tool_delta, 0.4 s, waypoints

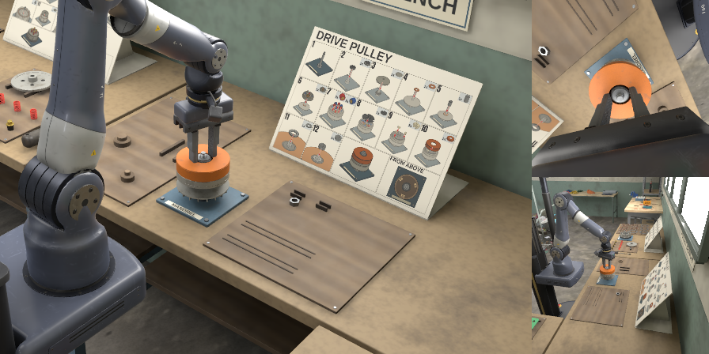R -85 888 1451, -1 100 1, -82 0 -57, 34. Base. Camera 1000, 3 54 84, 100 -5 0

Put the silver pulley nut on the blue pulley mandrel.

R500499492500501500499 B500500500
